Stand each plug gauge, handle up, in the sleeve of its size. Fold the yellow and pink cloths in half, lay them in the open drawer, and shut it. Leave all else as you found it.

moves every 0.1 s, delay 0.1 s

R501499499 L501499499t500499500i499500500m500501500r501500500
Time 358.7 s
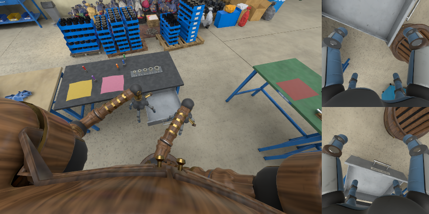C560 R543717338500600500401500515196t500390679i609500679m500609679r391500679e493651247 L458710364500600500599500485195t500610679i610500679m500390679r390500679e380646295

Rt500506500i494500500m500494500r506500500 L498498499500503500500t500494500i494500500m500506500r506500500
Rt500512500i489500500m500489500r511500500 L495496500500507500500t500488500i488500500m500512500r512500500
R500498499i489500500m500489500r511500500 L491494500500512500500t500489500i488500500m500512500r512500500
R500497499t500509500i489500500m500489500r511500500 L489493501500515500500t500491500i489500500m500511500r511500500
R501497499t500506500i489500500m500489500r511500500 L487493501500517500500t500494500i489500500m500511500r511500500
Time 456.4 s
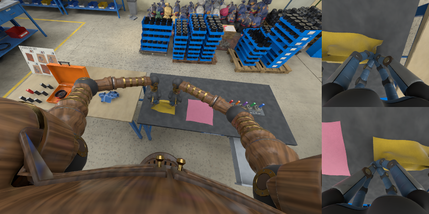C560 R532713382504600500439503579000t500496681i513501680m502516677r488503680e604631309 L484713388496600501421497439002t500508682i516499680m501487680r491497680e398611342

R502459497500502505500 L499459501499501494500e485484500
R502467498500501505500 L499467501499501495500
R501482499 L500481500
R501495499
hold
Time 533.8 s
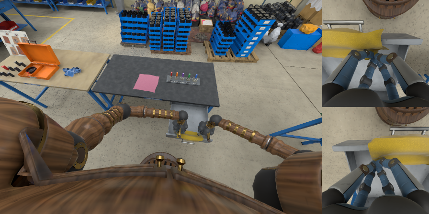C560 R592747325495600499441497581000t500494682i512500676m503509681r490503684e652624251 L541748332504600498419502441000t500510679i519500679m501496681r488501679e438646326

R505527540 L505526543e522496504
R506517544 L505516547e523492507
R506507548 L506506551e524488510
R506502549 L507502552e527486511
R506502549 L507501552e531486509
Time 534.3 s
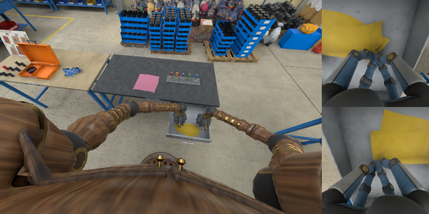C560 R596758349495600499441497581000t500494682i512500676m503509681r490503684e641630270 L545758357504600498419502441000t500510679i519500679m501496681r488501679e450643328

R506501548 L506501549e535486506
R506500544 L505500545e538485503
R505500534 L504500535
R503500524 L503499525
R501499512 L501499512
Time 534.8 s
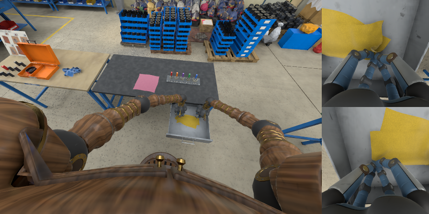C560 R599759372494600499441497581000t500494682i512499676m503509681r490503684e629630288 L548760380505600498419502441000t500510679i519500679m501496681r488501679e469635331

hold
L499498500
hold
L499498499501500500500
hold
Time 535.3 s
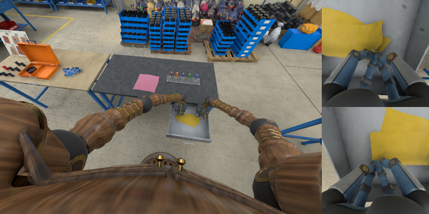C560 R600759374495600500441497581000t500494682i512499676m503509681r490503684e628630290 L549760383505600499420503441000t500510679i519500679m501496681r488501679e473634331

hold
L498499499
hold
R499499500
hold
R498499500
hold
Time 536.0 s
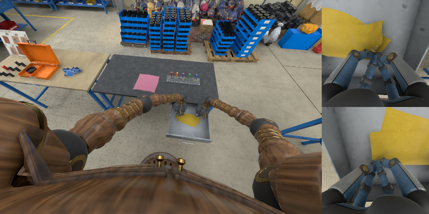C560 R600759375495600500441497581000t500494682i512499676m503509681r490503684e627630290 L549760383505600499420503441000t500510679i519500679m501496681r488501679e472634331

hold
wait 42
R499489499502500500500 L499488499501500499500
R499477499503500500500 L499476498503500499500
R500465498504500499500e521484492 L498465498504500499500e470493515
R499458498505500499500e524480490 L498458498505500499500
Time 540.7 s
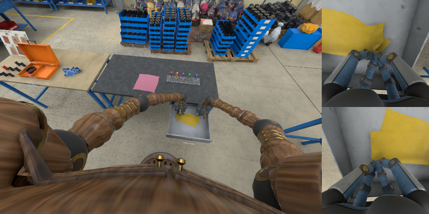C560 R599755375495600503441495580000t500494682i512499676m503509681r490503684e631629288 L548755382506600501420505441000t500510679i519500679m501496681r488501679e465634333

R499453499505500499500e524480488 L497452499506500499500
R497450499506500500500t500512493i493501496m497484490r520497489e523480487 L497450498506500499500
R491450499506500500500t500506493i498500498m498489492r512498490 L492450499506500500500
R484452500506500499500t500502496i503500501m498495496r506498494 L484451500505500500500
R474457503502500500500t500503496m499494496r507499494 L474457502
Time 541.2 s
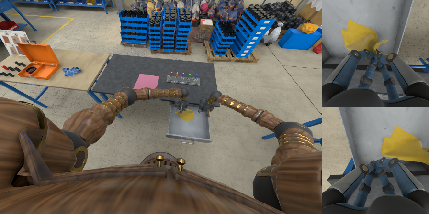C560 R598729375497599514441487580000t500493682i513499676m503509681r490502683e645617280 L547729383508599514420514442000t500510679i519500679m501496681r488501679e446628341

R465463504498500500500t500504496i500501500m499493496r509500494e495487522 L465464504498500500500e465487508
R457471506496500500500e488490530 L457472506496500501500e463487506
R452477506496500501500m499494496r509500495e482495532 L453477506495500501500e463490502
R452480505496500501500e479497532 L452480505495500501500e462491499
R453480505496500501500e477497533 L452481505496500501500e463490498
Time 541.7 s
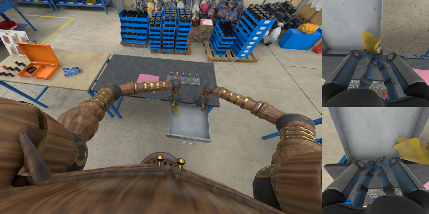C560 R579710377497599513441488580000t500491679i516498677m503508679r489502681e643611289 L528710385508599512420513442000t500510679i519500679m501496681r488501679e424623344

R452481505496500501500r508500495e474498533 L452481505496500501500e464490497
R452481505496500500500e472497533 L452480505495500501500e466489495
R452480506497499500500e471496532 L451480505495500501500e467489494
R452480506497499501500e470496531 L451480506496500501500e468488494
R454482505497500501500e470496528 L454482505496500501500e471488493
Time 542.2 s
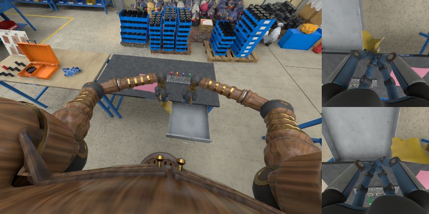C560 R553700381496600506441493580000t500491679i516498677m503508679r488502681e630609306 L502700388507600505420509441000t500510679i519500679m501496681r488501679e402617340

R458483504497500501500m500495497r508499496e470495526 L458483505496500501500e475488494
R467486503t500504498 L466486504497500501500
R477490502499500500500 L476490502498500501500
R489494501499500500500i499501499 L488494500
L497497499499500501500
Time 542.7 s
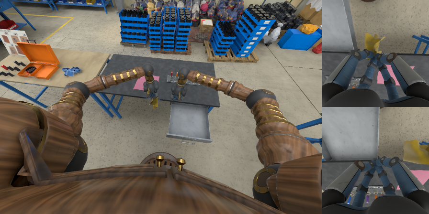C560 R533692383496600501441496581000t500491679i516498677m503508679r488502681e618607318 L481692390506600500420505441000t500510679i519500679m501496681r488501679e388612336

R501499499500500501500 L501499499
Rr507500496
hold
hold
R501499498
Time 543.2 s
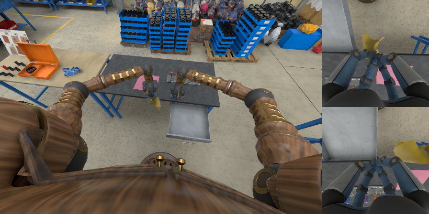C560 R531691383495600500441497581000t500491679i516498677m503508679r488502681e616607319 L480691390505600499420504441000t500510679i519500679m501496681r488501679e388612336

Rt500503498
hold
hold
hold
Rt500503498
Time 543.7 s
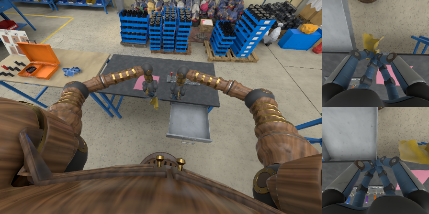C560 R532691383495600500441497581000t500491679i516498677m503508679r488502681e617607318 L480691390505600499420504441000t500510679i519500679m501496681r488501679e388612336

hold
hold
Rt500503498
Rt500498500i503501502m500501500r502500499
Rt500500499i501501502m500500499
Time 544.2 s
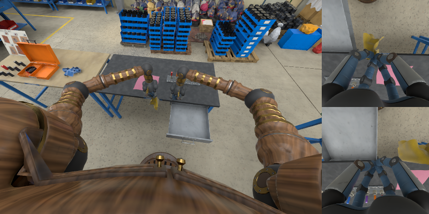C560 R532691383495600500441497581000t500491679i516498677m503508679r488502681e617607318 L480691390505600499420504441000t500510679i519500679m501496681r488501679e388612336

Ri500501502m500499500
Rt500501500i497501501m499499500
Ri496500500
Ri495501499
Rt500501500i494501499r501500499
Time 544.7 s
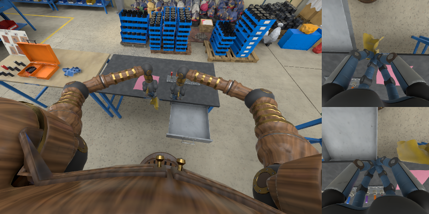C560 R532691383495600500441497581000t500490679i517499680m503509679r488502681e617607318 L480691390505600499420504441000t500510679i519500679m501496681r488501679e388612336

Ri494501499
Ri493501498
Ri492501498
Ri492501498
Ri492501498m501500499
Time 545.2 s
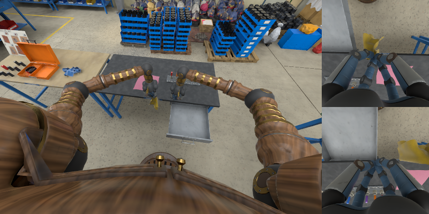C560 R532691383495600500441497581000t500490679i515499681m502509679r486502681e617607318 L480691390505600499420504441000t500510679i519500679m501496681r488501679e388612336

Rt500501498i492501495m501496497r507501496
Rm501495496
hold
Rt500502498
Ri493501496m500496498
hold
R502499498 L501498499
R510495497t500501499 L504487498
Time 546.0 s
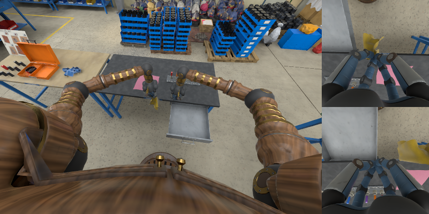C560 R532691383495600500441497581000t500490678i514498680m503510678r488502680e617607318 L480691390505600499420504441000t500510679i519500679m501496681r488501679e388612336

R521491496 L509474497
R530489494e520493489 L513465497e507484512
R536490493r505500497e524492486 L517461496e510482515
R538493493m499496498e524495484 L523463496e516484517
R538496493e522497483 L529469495e522487518
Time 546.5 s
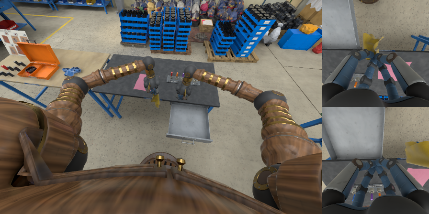C560 R544687381495600501441496581001t500489677i514498680m503510678r488502680e627604313 L485677390505600500420504441000t500510679i519500679m501496681r488501679e390606340

R539498494i494501496e520497482 L536476494e528490518
R538499494e519497482 L540484493e533494517
R538499494e518497482 L542489493e535496516
R538499493e518497482 L542491492e536496515
R537499493e517497482 L541492492e537496513
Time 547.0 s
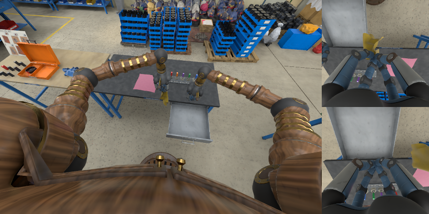C560 R567686378495600501441496581000t500489677i514498679m502509678r488502680e642602298 L507665386505600499420504441000t500510679i519500679m501496681r488501679e408600351

R537499493i494500497e515496482 L541491492e537496512
R536499493m500497498e514496483 L541491493e538496510
R535499494e513497484 L540492493e537496508
R529499495e509497488 L533493494e531496507
R521499496r504500497 L524494495e523497504
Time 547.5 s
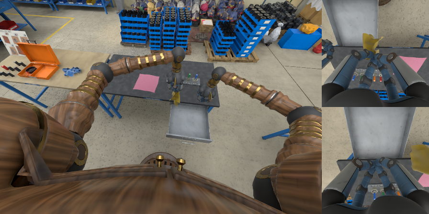C560 R586687375494600501441496580000t500489677i514498679m503509678r488502679e649600289 L528661383505600499419503441000t500510679i519500679m501496681r488501679e424598356

R510499497i494501497 L512496497e513498502
hold
L498499499
hold
hold
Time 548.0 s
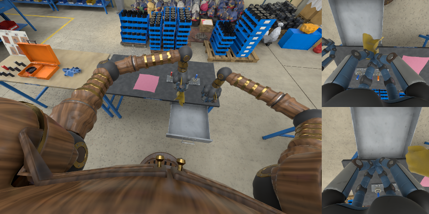C560 R592686374495600500441496581000t500489677i514498679m502509678r488502679e651599286 L535660382505600499420504441000t500510679i519500679m501496681r488501679e430596357

R500499499
hold
hold
hold
hold
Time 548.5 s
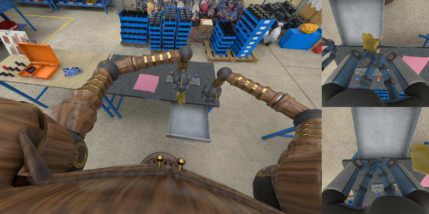C560 R592687374495600500441496581000t500489677i514498679m502509678r488502679e651599286 L535660382505600499420504441000t500510679i519500679m501496681r488501679e430596357

B501502500
B504506500
Rm499498498 B508512500
Ri494500497 B511518500
Rt500501499 B514523500
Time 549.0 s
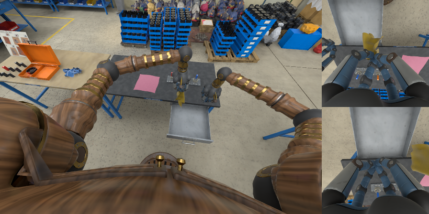C560 R591686375494600501441496581000t500489677i514498679m502509678r488502679e650599287 L535660383505600500419504441000t500510679i519500679m501496681r488501679e429597358

L497500500 B518527500
B521532500
B523537500
B526540500
B529544501
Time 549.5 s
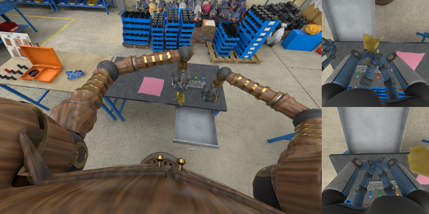C560 R592687374495600500441496581001t500489677i514498679m502510677r488502679e650599287 L535660382505600499420504441000t500510679i519500679m501496681r488501679e429597357

B531548501
B532551500
B534554500
Ri495501497 B536556501
B537557501
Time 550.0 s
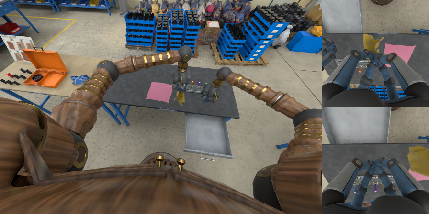C560 R592687374495600500441496581001t500489677i514497679m502510677r488502679e650599286 L535660382505600499420504441000t500510679i519500679m501496681r488501679e430597357

B537558500
B538560500
B539560500
B539560501
B538559501
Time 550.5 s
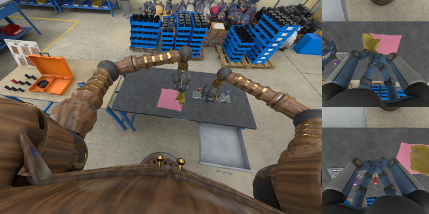C560 R592686374495600500441497581001t500489677i514498679m502510677r488502679e651599286 L535660382505600499420504441000t500510679i519500679m501496681r488501679e430597357

B537558500
B536556500
B535554500
B533552501
B531549501
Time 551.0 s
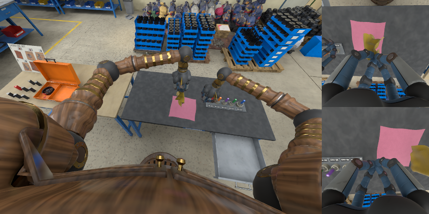C560 R592686374495600500441497581001t500489677i514498679m502510677r488502679e651599286 L536660382505600499420504441000t500510679i519500679m501496681r488501679e431597357

B529546500
B527542500
B524538500
B522533500
B519529500
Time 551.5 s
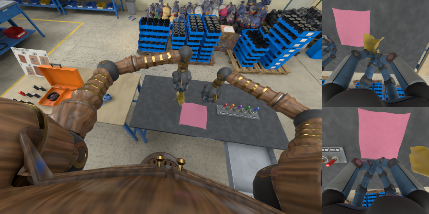C560 R592686373495600500441497581001t500489677i514498679m502510677r488502679e650599287 L536660382505600499420504441000t500510679i519500679m501496681r488501679e429597358

B515524500
B512519500
B509514501
B505509500
hold
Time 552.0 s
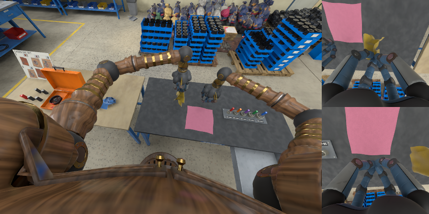C560 R592686373495600500441497581001t500489677i514498679m502510677r488502679e652599285 L536660382505600499420504441000t500510679i519500679m501496681r488501679e431597356

hold
hold
hold
hold
hold
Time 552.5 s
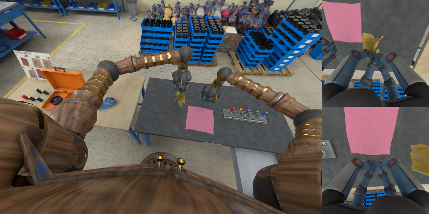C560 R592686374495600501441496581001t500489677i514498679m502510677r488502679e651599286 L535660382505600499420504441000t500510679i519500679m501496681r488501679e430597357

hold
hold
hold
hold
hold
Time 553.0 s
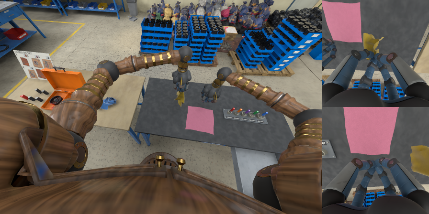C560 R592686374495600500441497581001t500489677i514498679m502510677r488502679e651599286 L535660382505600499420504441000t500510679i519500679m501496681r488501679e430597357

hold
Rt500501499
hold
hold
hold
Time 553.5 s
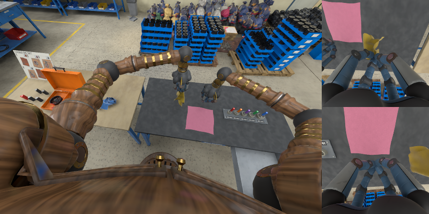C560 R592686374495600500441497581001t500489677i514498679m502510677r488502679e651599286 L535660382505600499420504441000t500510679i519500679m501496681r488501679e430597357

hold
hold
hold
hold
hold
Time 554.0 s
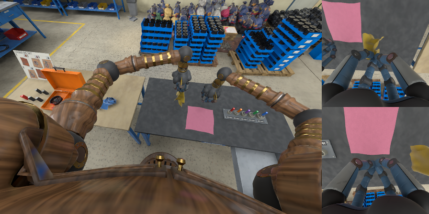C560 R592686374495600500441497581001t500489677i514498679m502510677r488502679e651599286 L535660382505600499420504441000t500510679i519500679m501496681r488501679e430597357

hold
hold
hold
hold
hold
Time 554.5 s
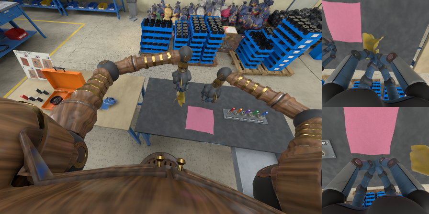C560 R592686374495600500441497581001t500489677i514498679m502510677r488502679e651599286 L535660382505600499420504441000t500510679i519500679m501496681r488501679e430597357

Rm500498499
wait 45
Rr505501498
hold
hold
hold
hold
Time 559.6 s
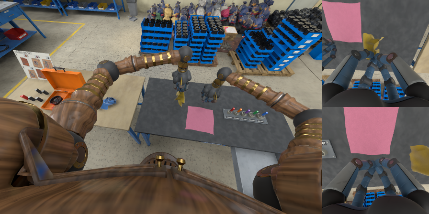C560 R592686374495600500441497581001t500489677i514498679m503510677r488502679e651599286 L535660382505600499420504441000t500510679i519500679m501496681r488501679e430597357

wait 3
R491501501 L490511500
R484502504 L482522502
R478503506500500499500 L476528503
R476504506 L473531503e481516491
R475504506500500499500r504500498 L473531503e481514491
